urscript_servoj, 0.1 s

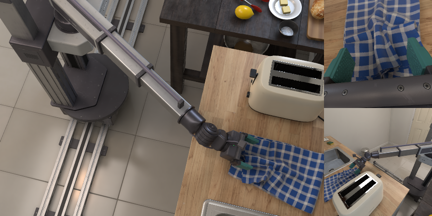R joints 33 191 191 47 -37 126, 869 -443 213, 91 -7 -40, -8 -100 1, 89. Torso joints 577. Camera 683 -901 1648, -11 36 -93, 97 23 -2
servoj([0.5827, 0.191, 0.191, 0.8272, -0.6405, 2.1989])
rq_move(13)
set_torso([0.577])

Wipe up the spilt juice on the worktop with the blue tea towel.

servoj([0.6175, 0.169, 0.169, 0.8562, -0.6671, 2.1614])
rq_move(6)
